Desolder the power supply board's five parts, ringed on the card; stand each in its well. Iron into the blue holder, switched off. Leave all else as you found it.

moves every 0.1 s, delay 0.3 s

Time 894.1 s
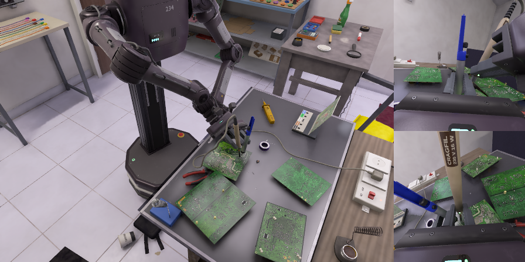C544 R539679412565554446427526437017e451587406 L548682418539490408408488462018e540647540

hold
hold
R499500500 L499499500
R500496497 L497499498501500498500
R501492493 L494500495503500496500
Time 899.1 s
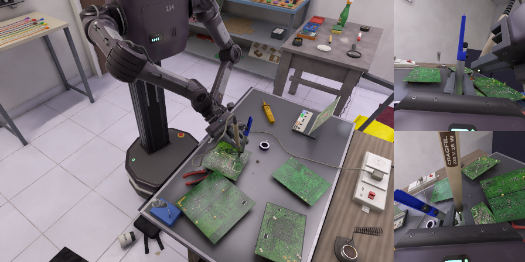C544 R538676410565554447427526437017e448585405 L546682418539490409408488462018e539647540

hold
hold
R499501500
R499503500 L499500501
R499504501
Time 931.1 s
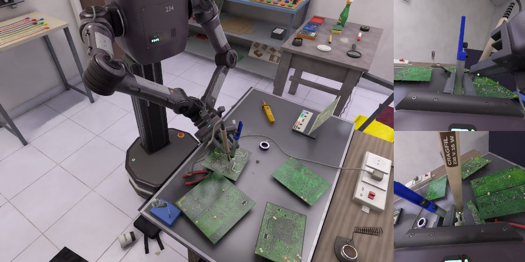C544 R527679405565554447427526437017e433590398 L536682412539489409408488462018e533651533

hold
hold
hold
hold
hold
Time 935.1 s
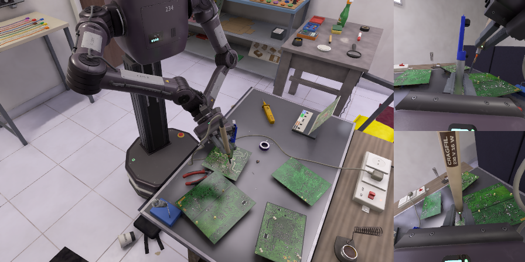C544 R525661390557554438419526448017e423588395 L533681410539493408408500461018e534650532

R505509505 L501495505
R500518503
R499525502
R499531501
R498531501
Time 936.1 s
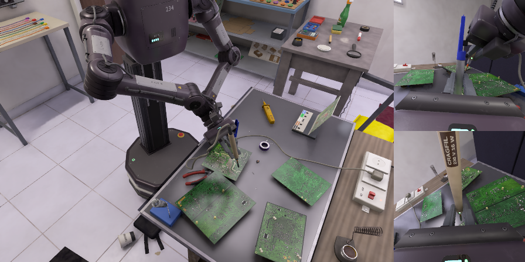C544 R533671391556555438418529452017e432594398 L534680414539495408408500461018e537649536

hold
R497506500
R497498500
R496490501 L499494500
R493491502495496502500 L500497501497500501500
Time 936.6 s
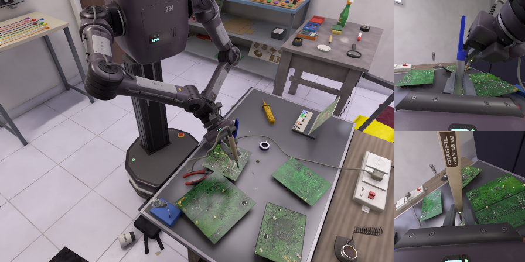C544 R533672391556555439418530452017e432594398 L534679414539495408408500461018e537649536

R490495505496491501500 L501503503497500502500
R488499510498488501500 L503507504497500504500
R489503515500489500500e495480498 L501511505498500505500
R493510523500493500500e506492500 L501509504498500504500
R498515530 L501506504498500503500
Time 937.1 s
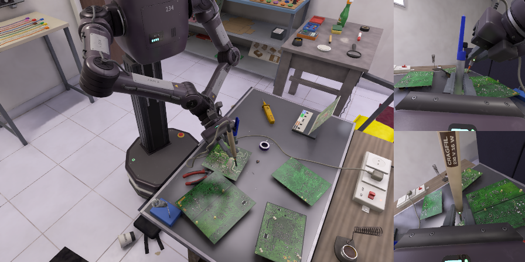C544 R531668392559554440420526445017e429590397 L534678414539491408408497461018e536649536

R499516528 L501504503498500502500
R498513521
R497507514 L500501501
R496504509
R497502505
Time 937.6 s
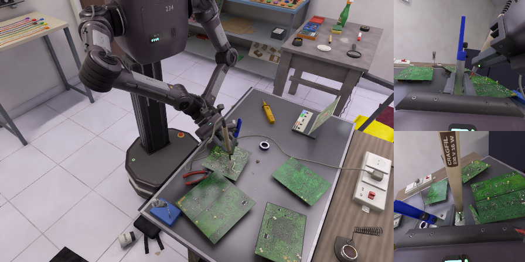C544 R528674404565554447427526437017e432588398 L535682415539489409408489462018e534650536

L499499501
hold
hold
hold
hold
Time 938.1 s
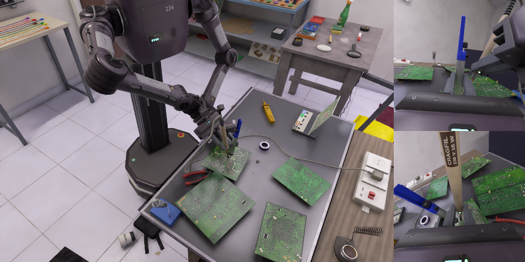C544 R527677408565554447427526437017e434590398 L535682416539489409408489462018e534650536

R500501500
R500503500
R499504502
R498503502
hold
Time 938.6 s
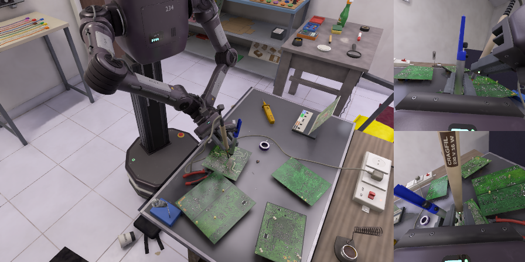C544 R527677408565554447427526437017e434590398 L535682416539489409408489462018e534650536

R499501501
hold
hold
hold
hold
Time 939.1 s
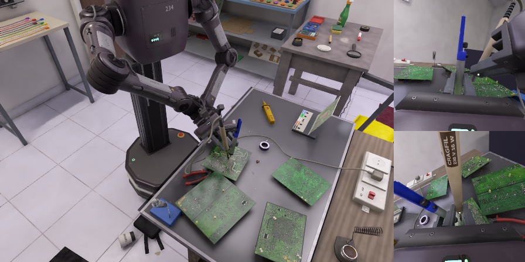C544 R527679409565553446427526437017e435590399 L535682416539489409408489462018e534650536

hold
hold
hold
hold
hold
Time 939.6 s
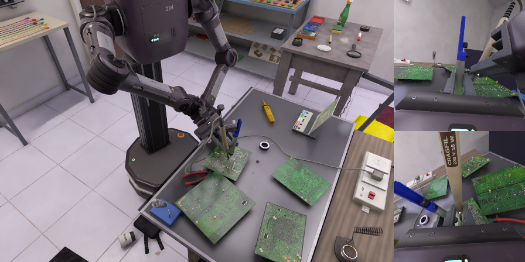C544 R527679409565554446427526437017e435590399 L535682416539489409408489462018e534650536

hold
hold
hold
hold
hold
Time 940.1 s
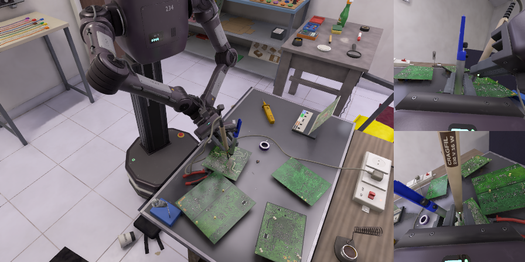C544 R527679409565554447427526437017e435590399 L535682416539489409408489462018e534650536

hold
hold
hold
hold
hold
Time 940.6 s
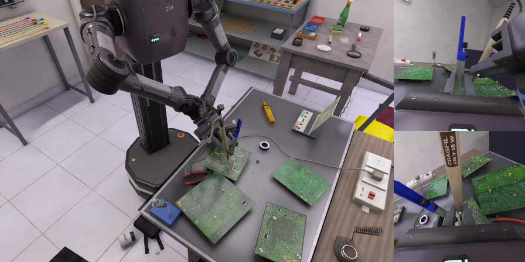C544 R527679409565554447427526437017e435590399 L535682416539489409408489462018e534650536

R499500500 L499499500
R500496497 L497500498501500499500
R501492493 L495500495502500497500
R504490485 L492500493504500494500
R506491480 L490501493506500493500
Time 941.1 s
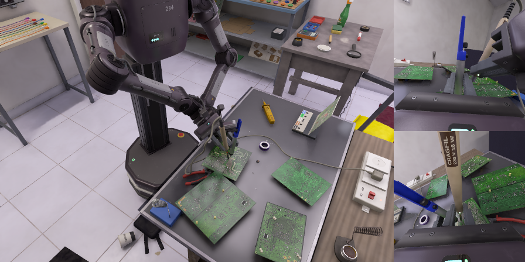C544 R527679409565554447427526437017e435590399 L535682416539489409408489462018e534650536

R505494487 L494505496504500495500
R503498498 L498507499
R504499504
R506499505
L500505501502500501500
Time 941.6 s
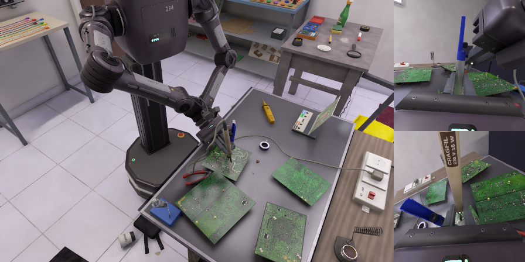C544 R529675401565554447427526437017e432588398 L532684412539492408408500461018e533651533

R502499502
hold
hold
R495489496500501500500 L499503501
R489478488500504500500 L499500501
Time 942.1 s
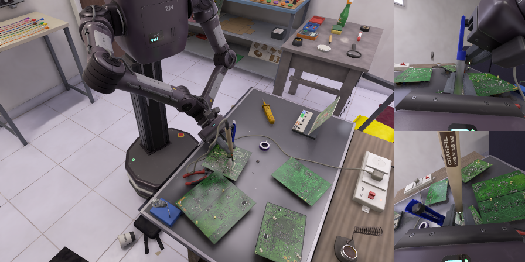C544 R531675402565554446427526437017e434589398 L532684412539491408408499461018e532651533

R484472480500508500500 L499497501
R484471477500511500500 L499494502
R493472481500510500500e489507498 L500491503
R504476488500507500500 L502491505
R514482496499504500500 L502491505
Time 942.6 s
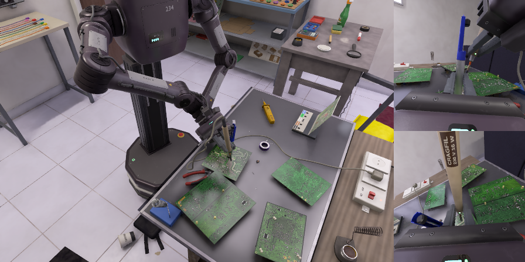C544 R527668397561554443423526442017e426588396 L532684412539493408408500461018e533651533

R519488501 L502491505
R514498503 L501493504
R506508503 L500495502
R501518502 L499497501
R499525501
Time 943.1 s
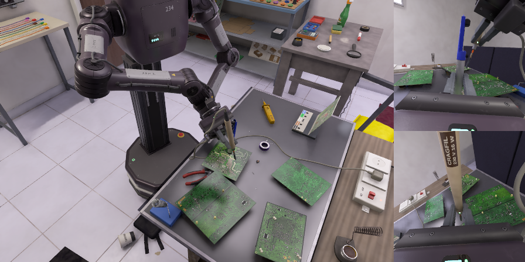C544 R530657391555554436417526451017e427592396 L533679414539493408408500461018e536649536

R498531501
R498531500
R498526500
R497519500
R497512500
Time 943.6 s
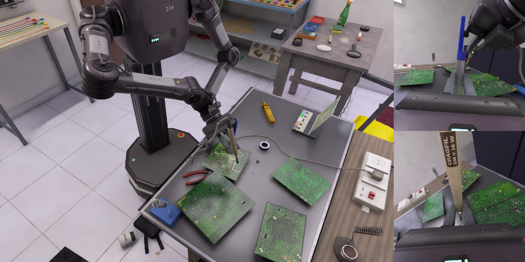C544 R532666392555555437417528451017e430593398 L533679415539495408408500461018e536649537

hold
hold
R497497500
R496489500496499502500
R493490502496495502500 L500495501496500500500
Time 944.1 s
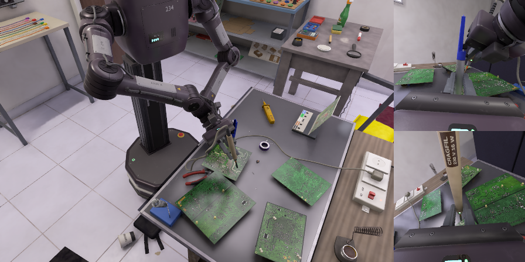C544 R532672392556555438418529452017e432594398 L533680415539496408408500461018e536649537

R490494505497491501500 L502502503497500502500
R489499510498489500500 L502507504497500504500
R489503515499489500500 L502510505497500505500
R493510523500493500500 L501508504497500504500
R498515529 L501506503498500503500
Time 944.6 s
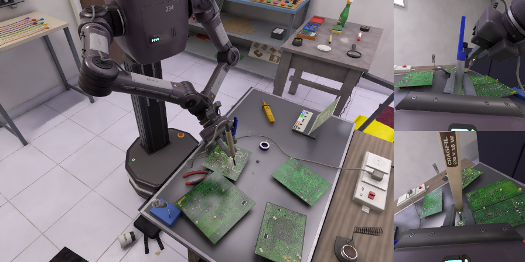C544 R530668393559554440421526445017e429589397 L533678415539491408408497461018e536649536

R499516528 L501504502498500502500
R498512521 L501502502
R497508514 L500500502500500501500
R496505509 L499499501
R497502505
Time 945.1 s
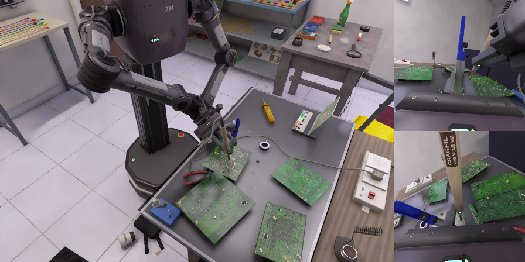C544 R527674405565554447427526437017e431588397 L534682416539489409408489462018e533651536

hold
hold
R500501500
R500503500 L499499501499500499500
R499503501
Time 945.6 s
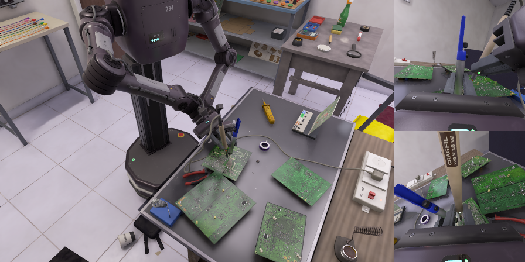C544 R526677409565554447427526437017e433590398 L534682416539489409408488462018e533651537

R498503502
hold
hold
L500500500
hold
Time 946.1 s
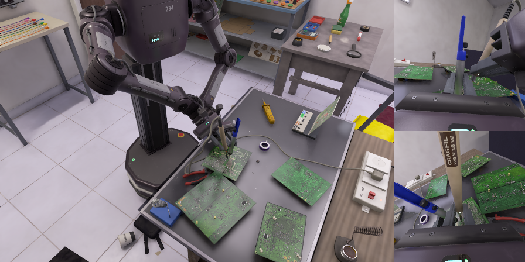C544 R526679409565554447427526437017e434590399 L534682416539488409408488462018e533651536

hold
hold
hold
hold
hold
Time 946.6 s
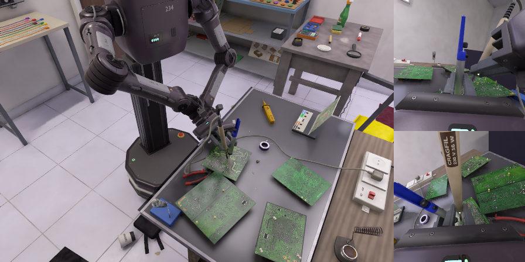C544 R526679409565553446427527437017e435590399 L534682416539488409408489462018e533651536

hold
hold
hold
hold
hold
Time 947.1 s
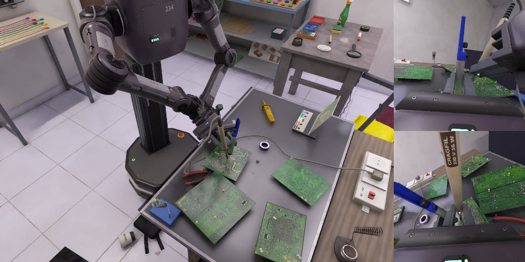C544 R526679409565553446427526437017e435590399 L534682416539488409408488462018e533651536

hold
hold
hold
hold
hold
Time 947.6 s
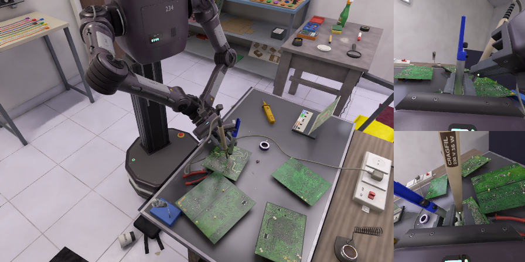C544 R526679409565554447427526437017e435590399 L534682416539488409408488462018e533651536

R500500501
R500496498 L497499498501500499500
R501492494 L495500495503500497500
R504490485e496493498 L492500493505500494500e501499490
R506491479e496492498 L491502493506500493500
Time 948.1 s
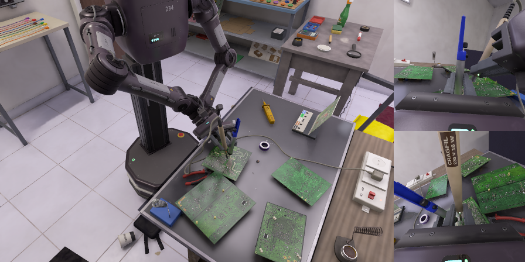C544 R526679409565554447427526437017e435590399 L534682416539488409408488462018e533651536

R505495486e499495499 L494505496504500495500
R504497498 L497506500
R504498505 L499505502
R505500505
R504500503
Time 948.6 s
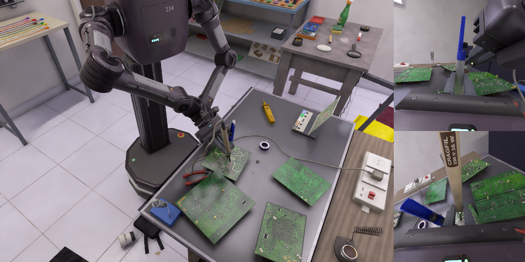C544 R528675402565554447427526437017e432587398 L531684413539492408408500461018e533651533

hold
L499505501502500500500
hold
R500498501
R495489495500502500500 L498503501
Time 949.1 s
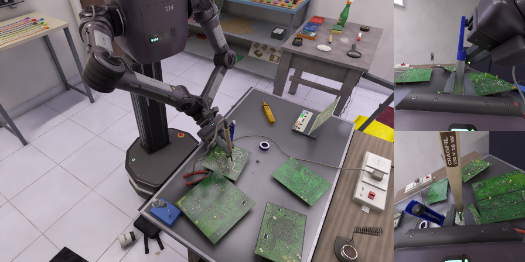C544 R530675403565554447427526437017e434588398 L531684413539491408408499461018e532651533

R490478488500504500500 L498500501
R484472480500508500500 L499498501
R483470476499511500500 L499495502
R492472481499510500500 L500491503
R504476488500507500500 L501490504
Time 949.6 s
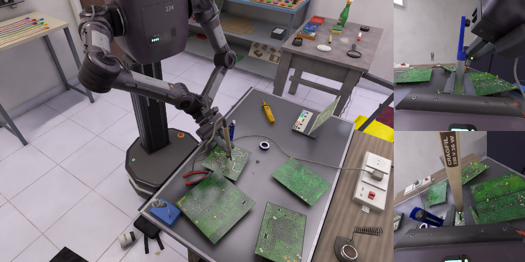C544 R528671401563554445425526439017e429587397 L531684413539491408408500461018e532651533

R515483495 L502491504
R520489501 L502491504
R514498503 L501493504
R505508503 L500495503
R500518502 L499497502
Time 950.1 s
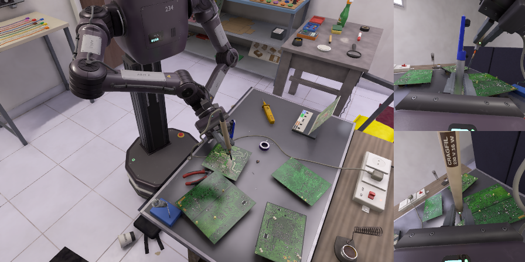C544 R527658392555554437417526450017e423592396 L531680414539492408408500461018e535650535

R499525501e511498504
R498531501
R498531501
R498526500
R498518500
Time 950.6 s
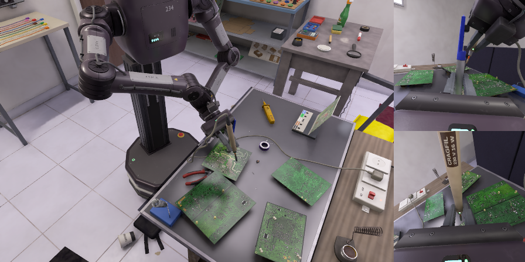C544 R531663392555555437417528451017e428593397 L531679415539494408408500461018e536649536

R497511500
hold
hold
hold
R497498500
